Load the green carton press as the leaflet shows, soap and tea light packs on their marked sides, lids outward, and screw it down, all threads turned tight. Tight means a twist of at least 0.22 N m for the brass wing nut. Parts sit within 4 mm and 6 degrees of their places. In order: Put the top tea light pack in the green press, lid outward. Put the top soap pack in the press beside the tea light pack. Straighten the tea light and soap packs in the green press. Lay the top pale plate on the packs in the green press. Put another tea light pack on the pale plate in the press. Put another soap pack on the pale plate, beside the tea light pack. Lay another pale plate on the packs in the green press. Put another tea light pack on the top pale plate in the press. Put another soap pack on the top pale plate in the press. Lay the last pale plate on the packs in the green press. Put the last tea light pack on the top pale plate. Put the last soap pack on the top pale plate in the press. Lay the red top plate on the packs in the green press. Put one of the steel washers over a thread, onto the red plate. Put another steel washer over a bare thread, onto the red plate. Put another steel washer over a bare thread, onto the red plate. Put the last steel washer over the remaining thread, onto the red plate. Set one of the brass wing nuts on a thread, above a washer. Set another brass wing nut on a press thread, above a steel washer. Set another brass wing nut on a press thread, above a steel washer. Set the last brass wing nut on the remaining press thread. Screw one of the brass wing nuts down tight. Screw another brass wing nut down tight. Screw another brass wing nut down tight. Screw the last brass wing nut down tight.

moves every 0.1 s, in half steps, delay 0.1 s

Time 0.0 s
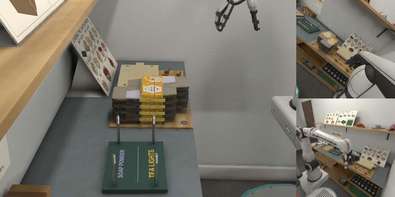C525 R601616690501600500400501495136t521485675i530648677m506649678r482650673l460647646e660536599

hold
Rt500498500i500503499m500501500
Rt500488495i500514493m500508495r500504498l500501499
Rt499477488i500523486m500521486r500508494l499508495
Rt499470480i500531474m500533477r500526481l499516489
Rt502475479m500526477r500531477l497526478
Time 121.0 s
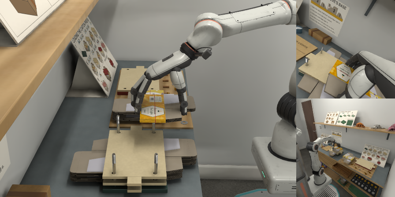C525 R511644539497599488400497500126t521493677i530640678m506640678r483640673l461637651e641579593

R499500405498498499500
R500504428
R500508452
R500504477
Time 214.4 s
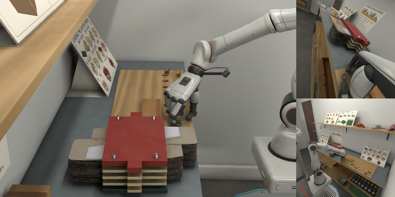C525 R536687599497600497431496428021t523537654i524596656m509562606r486557594l470555584e643579593

hold
Rt501504500i501495500
Ri500495500
Ri500495500
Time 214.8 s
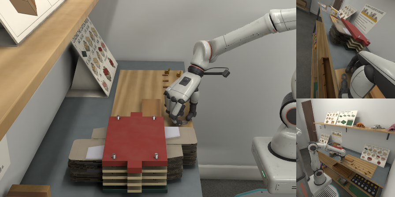C525 R536687599497600497431496428014t524541654i525590656m509562606r486557594l470555584e643579593

Rt500502501i500495500
Rt500503501i500495500
Ri500495500
Rt500504500i500495500
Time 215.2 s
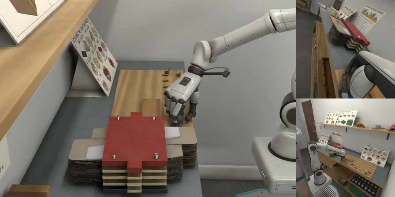C525 R536687599497600497431496428009t524543654i525585657m509562606r486557594l470555584e643579592

Rt500504500i500495500
Rt501500500i500499500
Rt501502499i501497498m500500497r500500498l501500498
Rm500499495r500500496l501501496
Rt500504499i500496499r500500496
Ri500496499m500500495r500500496l500501496
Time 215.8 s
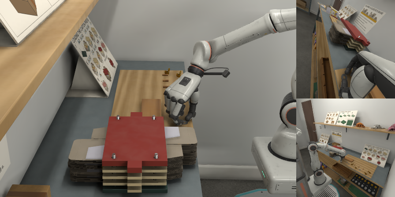C525 R536687599497600497431496428008t524543654i526584656m509562603r486557592l470556582e643579593

Rm500500495r500500496l500501497
hold
Rm500501497r500501497l500501498
R502502500
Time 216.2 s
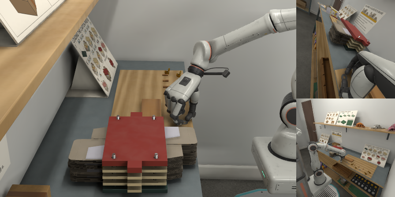C525 R536687599497600497431496428008t524543654i525584657m509561596r486557586l470557578e643579593

R502494500
R502482500m500500499r499502498l501500499
R500458500r499502499
R500434500t501503499i501497498m500500501r500501500l501500500
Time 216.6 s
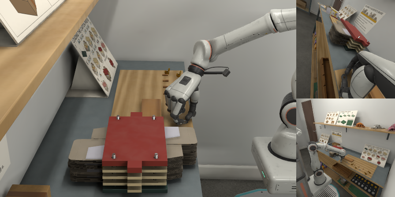C525 R536684599497600497431496428008t524544655i525584657m509562595r486559584l469558576e645579592

R502414500r500500501l500499501
R501398498t500503499
R493396489
R483404473t500504499i500496499l501500500
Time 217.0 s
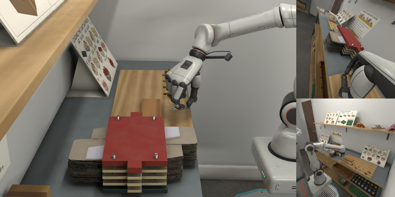C525 R536667598496600497431496428008t525544655i526584657m509562596r486559585l469557577e650579589

R466430447498500499500m500500499
R452464425r500501499
R442486411500502500500l501501499
R440496408
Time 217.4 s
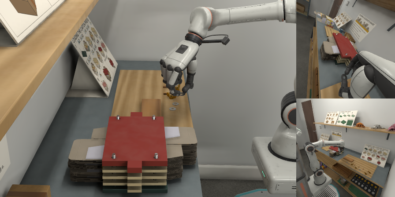C525 R529652588497600497430496428008t524544655i525584657m509562595r486559585l469557577e650579591

R442500410499502502500
R441500408497504503500
R441500408
R442500410497502503500
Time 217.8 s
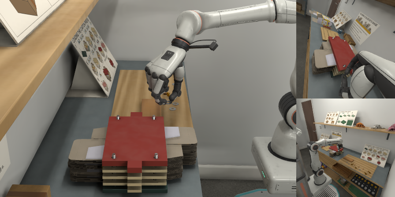C525 R514651565498600498429498430008t524544655i525584657m509562595r486560584l470558576e637579593

R442500410
R441498408497502505500
R441500408497504505500
R439500406
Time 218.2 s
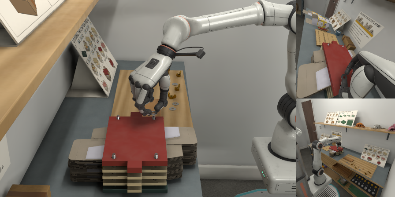C525 R501651545498600498428497431008t524544655i525584657m509562595r486560584l470558576e623581590

R439500408499502502500
R441498408499502502500
R441498408
R439500408497504505500
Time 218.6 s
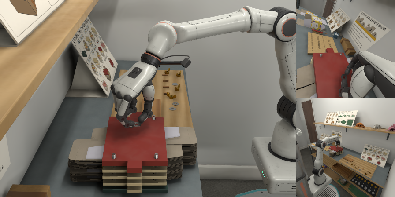C525 R488651525499600498426498432008t524544655i525584657m509562595r486560584l470558576e607587582

R442500410
R445500413
R456508433497502503500
R472516455
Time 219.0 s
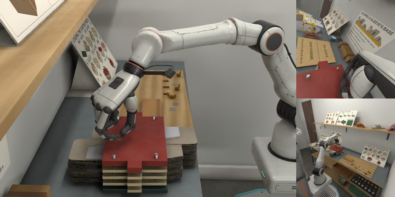C525 R476651507498600498425497434008t524544655i525584657m509562595r486560584l470558576e595594574

R486512477
hold
Rt500503499i501497498
Rm500500501r500500501l500499501
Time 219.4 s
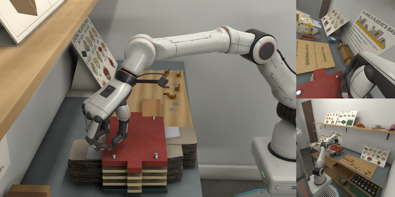C525 R472654501497600497425496434008t524544655i525584657m509562595r486560584l470558576e590598571

Rr500499501
hold
R501496504m500500501l501500501
hold
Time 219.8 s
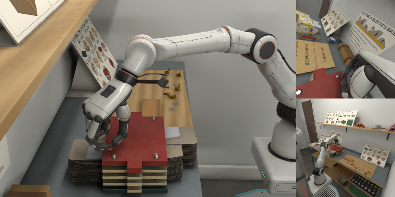C525 R472654501497600497425496434008t524543655i526584657m509562596r486559585l469557577e591598571

hold
hold
R512500491
R520504481
R520504481
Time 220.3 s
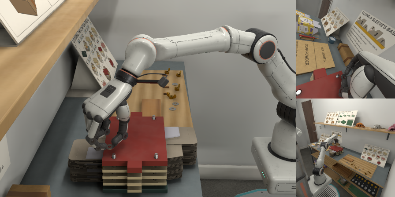C525 R474655499497600497425496434008t524543655i526584657m509562596r486559585l470557578e592597570

R515508486
R509508494
R502506500
R500506502
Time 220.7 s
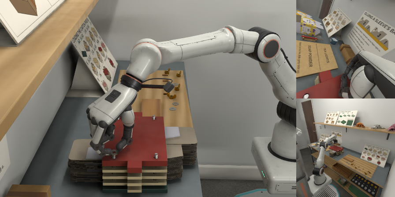C525 R476656497497600497425496434008t524543655i526584657m509562596r486559585l470557578e593597570

R502508501
R503510503
R503510503
hold
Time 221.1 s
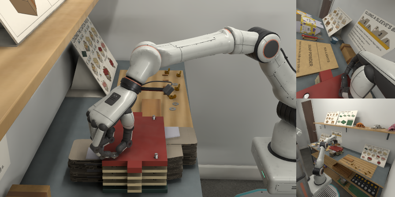C525 R476659497497600497425496434008t524544655i526584657m509562596r486559585l470557578e593597570

R502500501
hold
hold
Rt500501499i500498499
Rt501500500i500499500
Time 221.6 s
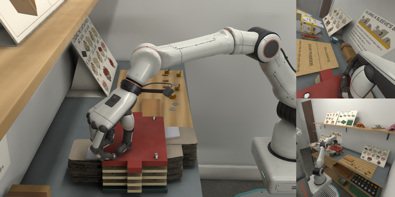C525 R476659497497600497425496434008t524544655i526584657m509562596r486559585l470557578e593597570

Rt500499500i500501500
Rt500498500i500502500
Rt500497500i500503500
Rt500494500i499508500m500500503r500500503l500499502
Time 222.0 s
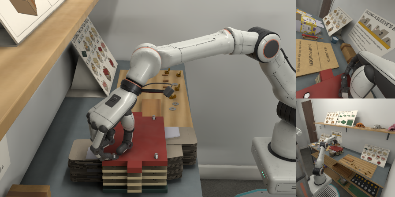C525 R476659497497600497425496434011t524542655i526586657m509562596r486559585l470557578e593597570

Rt499493500i498510499m500500506r500498504
Rt499496500m500500507r500498505l500500504
Rm500500505r500498504l500500502
Ri500501500m500500503r500500503l500500502
